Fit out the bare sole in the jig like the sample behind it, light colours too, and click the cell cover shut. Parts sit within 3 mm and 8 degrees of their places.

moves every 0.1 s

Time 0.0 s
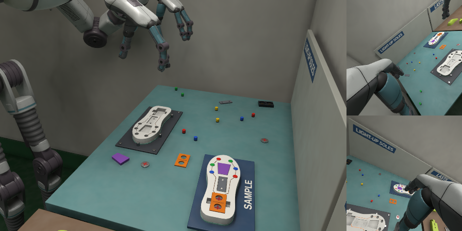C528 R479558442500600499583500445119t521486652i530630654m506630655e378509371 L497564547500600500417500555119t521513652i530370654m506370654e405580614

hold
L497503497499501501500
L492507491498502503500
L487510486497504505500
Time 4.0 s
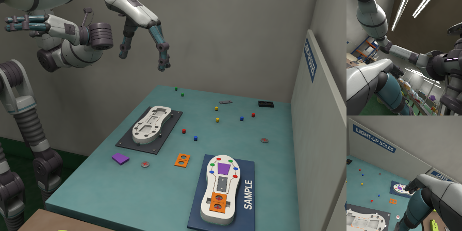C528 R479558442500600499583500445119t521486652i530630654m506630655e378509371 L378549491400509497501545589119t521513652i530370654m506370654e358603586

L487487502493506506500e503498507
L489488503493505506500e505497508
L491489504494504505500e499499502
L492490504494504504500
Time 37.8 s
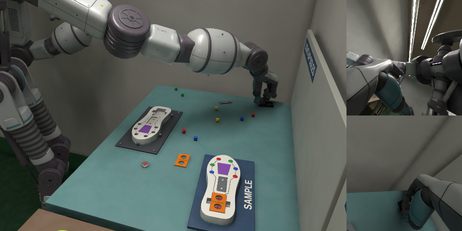C528 R591626513504600498584497554000t524549632i528565634m509554586e466545459 L389542542422498437447557563119t521513652i530370654m506370654e316603599

R494467494500505500500t500482503i497520501m500501507e496496469
R484469486501506501500t500487502i498513501e491499457
R476477479501507501500t500495499
R469485471501509501500
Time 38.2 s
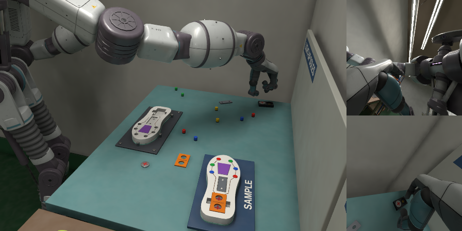C528 R586614508504600498589497546019t524531635i525585635m509555593e462544443 L389541542422499437448557563119t521513652i530370654m506370654e316603599

R463494467502510501500
R459500463502511501500
R459500463502511501500
R459500463501511501500e469503451
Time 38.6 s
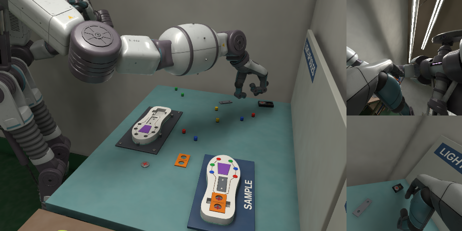C528 R570612494504600500595496532019t524531634i525586635m509555593e450549420 L389541542422499437447557563119t521513652i530370654m506370654e316603599

R459501463501511501500
R459502462501511502500
R458502462501511502500
R459501463501511501500
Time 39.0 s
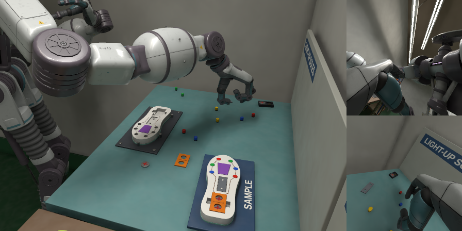C528 R553612479504600500599496516019t524531634i525586635m509555593e436549402 L389541542422499437447557563119t521513652i530370654m506370654e316603599

R459501463501511501500
R459502463501511501500e467489463
R458502463501511501500e467485464
R459502463501511501500e466484465
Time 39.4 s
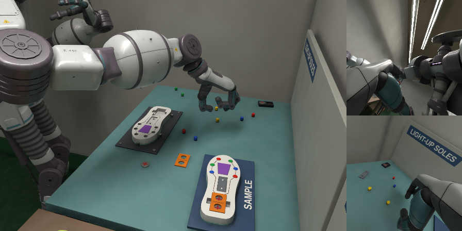C528 R536612465504600502600496500019t524531634i525586635m509555593e421545386 L389541542422499437447557563119t521513652i530370654m506370654e316603599

R459501462501512501500e466482467
R458502462501512501500e467479469
R459500463501511501500e468474470
R459501463501511501500
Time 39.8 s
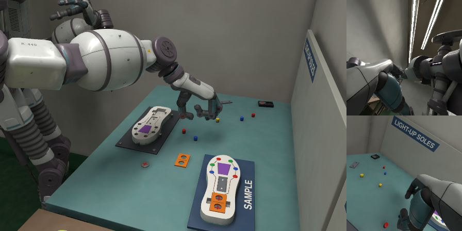C528 R518612449505600503599496484019t524531634i525586635m509555593e407536373 L389541542422499437447557563119t521513652i530370654m506370654e316603599

R459502463501511501500
R459501464501511500500
R459501464501511500500
R459502464501511501500
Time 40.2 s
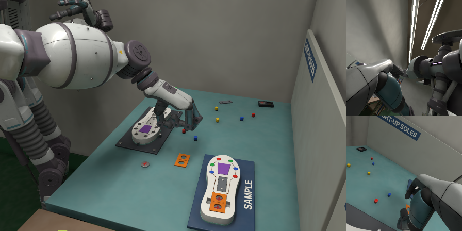C528 R501612434506600504595495468019t524531634i525586635m509555593e395522363 L389541542422499437447557563119t521513652i530370654m506370654e316603599

R460504463501511501500
R461508465501511500500
R463512467501510500500
R468515472501509501500
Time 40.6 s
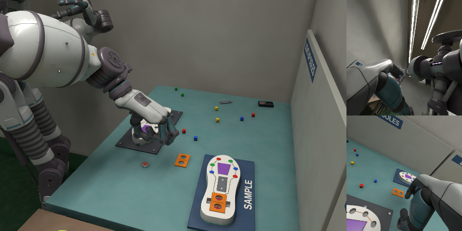C528 R485615420508600504589495454019t524531634i525586635m509555593e388504357 L389541542422499437447557563119t521513652i530370654m506370654e316603599

R475516478500508501500
R483514485500506501500
R489511489500504500500
R495506494
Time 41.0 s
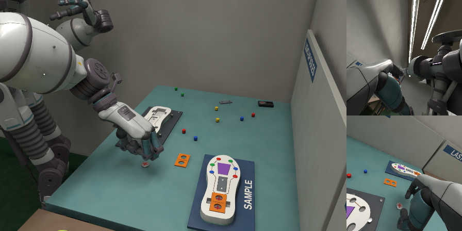C528 R477620413508600504584496446019t524531634i525586635m509555593e387499356 L389541542422499437447557563119t521513652i530370654m506370654e316603599

hold
hold
hold
R503502502
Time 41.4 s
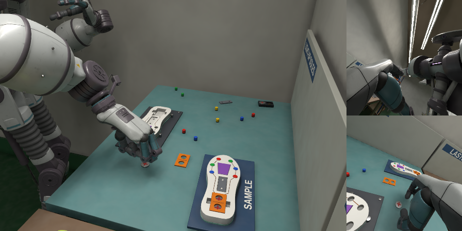C528 R476621412508600504584496446019t524531634i525586635m509555593e387499356 L389541542422499437448557563119t521513652i530370654m506370654e316603599

R506505503
R509509504
R509512503
R506514502
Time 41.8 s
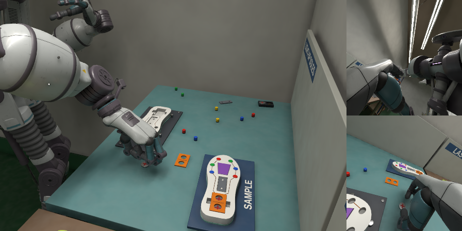C528 R480625414508600504584496446019t524531634i525586635m509555593e387505357 L389541542422499437447557563119t521513652i530370654m506370654e316603599

R503513501
R501510500
R500507500
R500504500
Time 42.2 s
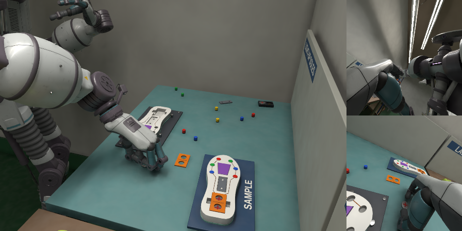C528 R480628414508600504584496446019t524531633i525586635m509555593e387510358 L389541542422499437448557563119t521513652i530370654m506370654e316603599

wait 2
R500500500t500501500i500499500
R500499500t501503499i501497499m500500498
Rt501505499i501495498m500499496
Rt501505499i501495498
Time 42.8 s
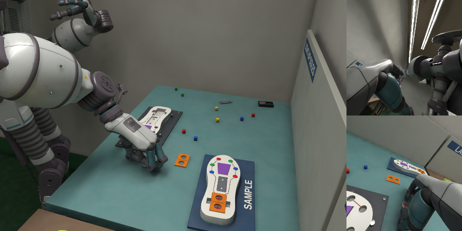C528 R480628414508600504584496446015t524534632i526583634m509555591e387510358 L389541542422499437447557563119t521513652i530370654m506370654e316603599

Rt500504499i500496499m500500496
Rt500499501i500500502m500500503
Rt499501501i500497502
Rt499501501
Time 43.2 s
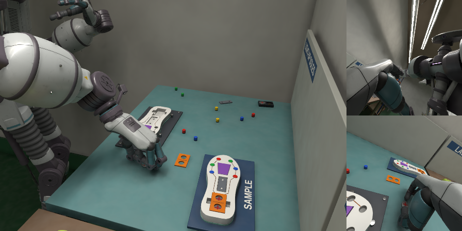C528 R480628414508600504584496446011t524536633i526580635m509554591e387510358 L389541542422499437448557563119t521513652i530370654m506370654e316603599

Rt500503500i501495500
Rt500504500i500495500
Ri500495500
Rt500500499i500499499
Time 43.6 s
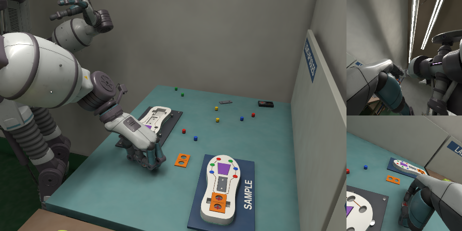C528 R480628414508600504584496446007t524538634i526576636m509554592e387510358 L389541542422499437448557563119t521513652i530370654m506370654e316603599

Rt501502498i501497497m500500498
Rt501504498i501495497m500499496
Rt501505498
Rt501506498m500500496
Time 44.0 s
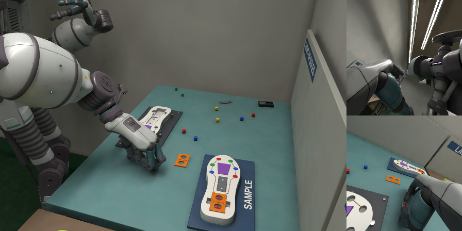C528 R480628414508600504584496446007t524537633i527576635m509553589e387510358 L389541542422499437448557563119t521513652i530370654m506370654e316603599

Ri501494498m500500496
Rm500500496
Rt500506498m500500496
hold
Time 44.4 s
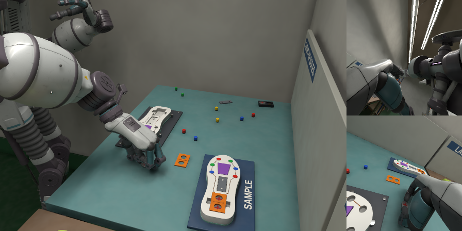C528 R480628414508600504584496446007t524537633i527576636m509554584e387510358 L389541542422499437448557563119t521513652i530370654m506370654e316603599

R500499500m500500496
R500492500500499501500
R501484501
R504474504499499500500m500501498
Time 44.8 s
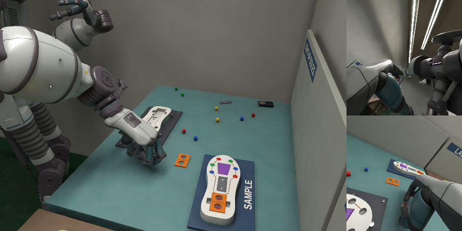C528 R480624414507600504584496446007t524537633i527575636m509553580e387507357 L389541542422499437448557563119t521513652i530370654m506370654e316603599

R508469507499499500500
R518470514499498501500
R528476522499498501500m500502499
R536486530499497501500e514539511
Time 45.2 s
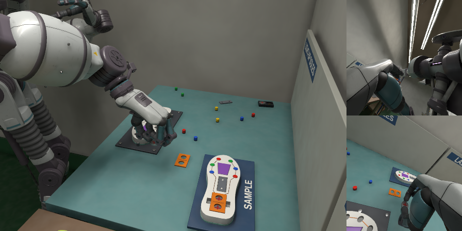C528 R489613421506600503586496449008t524537633i527575636m509555579e389507358 L389541542422499437448557563119t521513652i530370654m506370654e316603599

R542494534499497501500e520551517
R545498536499497500500e525556523
R544501537499497500500e528555528
R545499537499497500500e530549531
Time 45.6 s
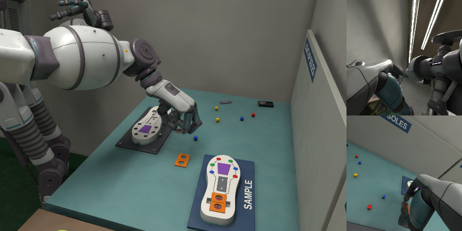C528 R507612436505600502588497453008t524537633i527575636m509556578e399529366 L389541542422499437448557563119t521513652i530370654m506370654e316603599

R545498537499497500500e533543534
R544501537498497500500e534538536
R544502536e535533538
R545499536499498499500e536528539
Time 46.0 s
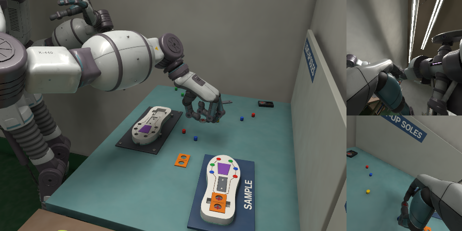C528 R526612451504600501590497456008t524537633i527575636m509556578e413545381 L389541542422499437448557563119t521513652i530370654m506370654e316603599

R544500537499497500500e536523540
R543501537498497500500e536519541
R545499536498497499500e536514543
R544502536499497499500e534512544
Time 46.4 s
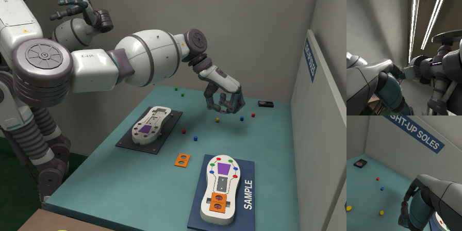C528 R544612466503600499592497460008t524537633i527575636m509556578e429553399 L389541542422499437448557563119t521513652i530370654m506370654e316603599

R544501537499497499500e534508545
R544500537499497499500e534505546
R544501536499497500500e533502547
R544501536499498500500e532499549
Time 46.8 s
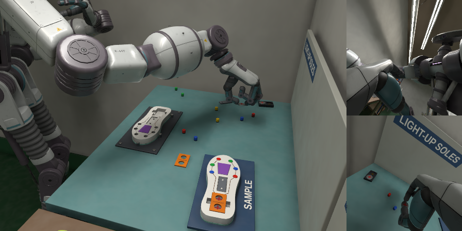C528 R561612479502600498593497464008t524537633i527575636m509556578e443555418 L389541542422499437448557563119t521513652i530370654m506370654e316603599

R544501536499498499500e531495551
R544504536498497499500e530493553
R544507536498497499500e528491555
R542514535499497499500e525490559
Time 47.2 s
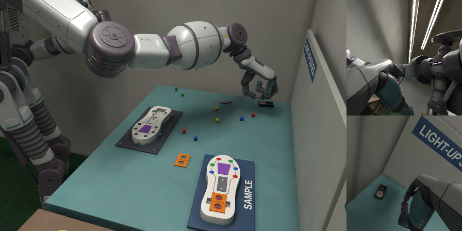C528 R581614496501600496595498468008t524537633i527575636m509556578e457552440 L389541542422499437448557564119t521513652i530370654m506370654e316603599

R540518532499498499500e522488561
R534520527499498498500e517487558
R526522522e513488553
R519518514499499498500e508489542
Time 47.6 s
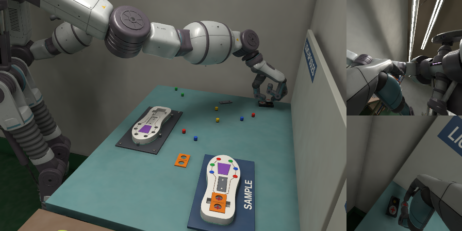C528 R595621507502600495596497471008t524537633i527575636m509556578e465546465 L389541542422499437448557563119t521513652i530370654m506370654e316603599

R512513509
R505510503
R502504500500500499500
hold
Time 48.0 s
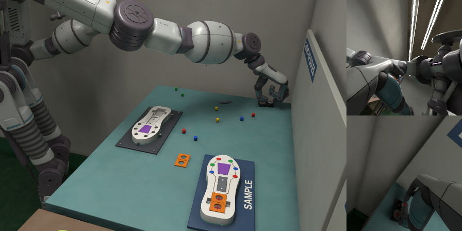C528 R597623509502600494596496471008t524537633i527575636m509556578e467543474 L389541542422499437448557563119t521513652i530370654m506370654e316603599

hold
hold
hold
R501502503
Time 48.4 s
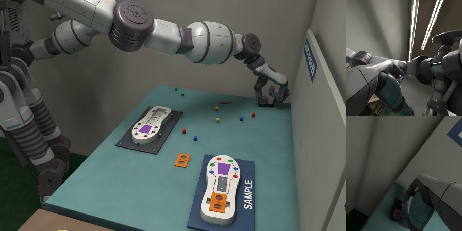C528 R597624508503600494596496471008t524537633i527575636m509556578e467543474 L389541542422499437447557563119t521513652i530370654m506370654e316603599

R502503506
R502503509
R501502509
R501502506
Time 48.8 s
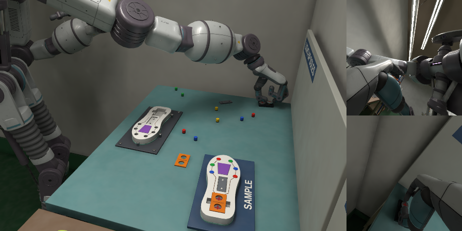C528 R597625512502600494596496471008t524537633i527575636m509556578e467542479 L389541542422499437448557563119t521513652i530370654m506370654e316603599

R501502502
R500501500
R500502499
R500502500
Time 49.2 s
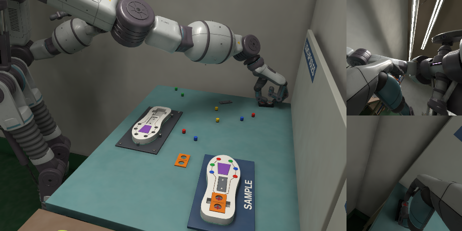C528 R598626512503600494596496471008t524537633i527575636m509556578e467542480 L389541542422499437448557563119t521513652i530370654m506370654e316603599

hold
R501501502
hold
hold
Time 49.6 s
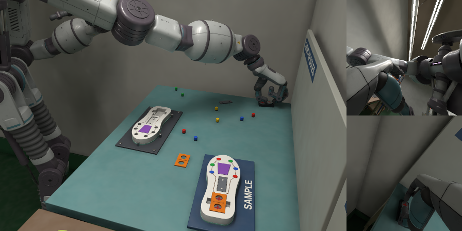C528 R598626512503600494596496471008t524537633i527575636m509556578e468541482 L389541542422499437448557563119t521513652i530370654m506370654e316603599

R500500500
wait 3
Ri501495498m500500501
Rt500502499i500498499m500500501
Rt500499500i500501500m500500499
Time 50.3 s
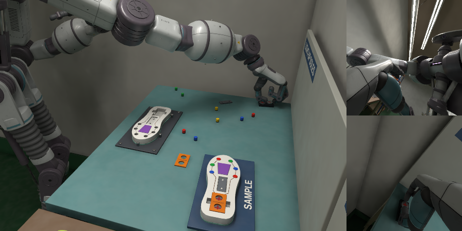C528 R598626512503600494596496471008t524537633i527575636m509556579e468541482 L389541542422499437447557563119t521513652i530370654m506370654e316603599

Rm500500499
Rt500498500i500502500
Rt500498500
Rt500497500i500503500
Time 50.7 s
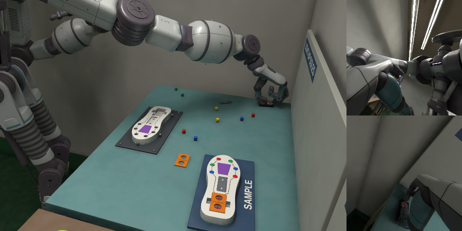C528 R598626512503600494596496471011t524535633i526577636m509556578e468541482 L389541542422499437448557563119t521513652i530370654m506370654e316603599

hold
R500499500
R500497500t500501500i499502500m500499504
R500495500t500502500i499501500m500499507
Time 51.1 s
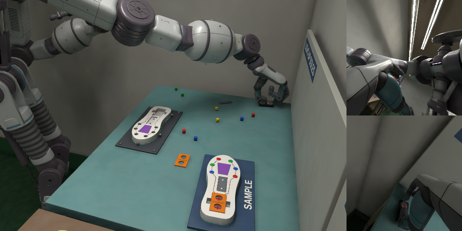C528 R598625513503600494596496471013t524534633i526580636m509556580e468541481 L389541542422499437448557563119t521513652i530370654m506370654e316603599

Rm500500507
Rm500500507
Rm500500507
Rt500501500i500498500m500499507
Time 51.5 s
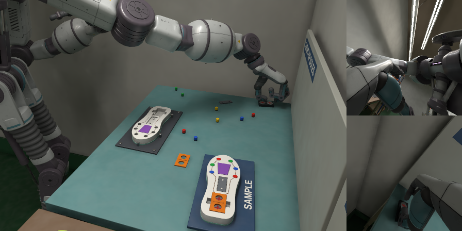C528 R598625512503600494596496471012t524536633i526580636m509555590e468541481 L389541542422499437447557563119t521513652i530370654m506370654e316603599

Rt501504500i501495500
Ri501495500
Rt500504500i501495500
Ri501495500
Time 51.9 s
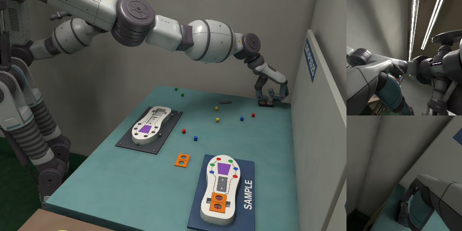C528 R598624512503600494596496471004t524540633i527574636m509554593e468541481 L389541542422499437448557563119t521513652i530370654m506370654e316603599

Rt499502500i500495500
Rt500503500i500495500
Rt500504500i500495500
Rt501504500i501495500
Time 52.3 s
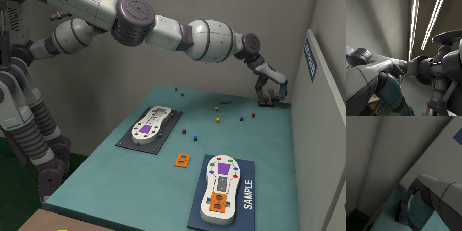C528 R598624512503600494596496471000t524543633i527568636m509554593e468541481 L389541542422499437448557563119t521513652i530370654m506370654e316603599

Rt500504500
Rt500504500
R500504500t500504500
R500508500t500505500
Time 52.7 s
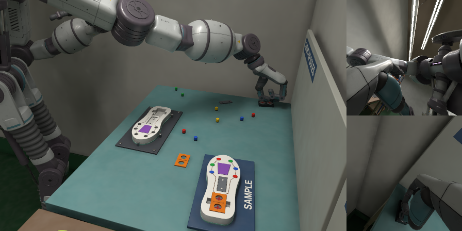C528 R598625512502600494596496471000t524547634i528566636m509554593e468541481 L389541542422499437448557563119t521513652i530370654m506370654e316603599

R500510500t500501500
R500509500t500503498i500496498m500500499
Rt501508495i501491495m500500496
R499508500t502513493i502487493
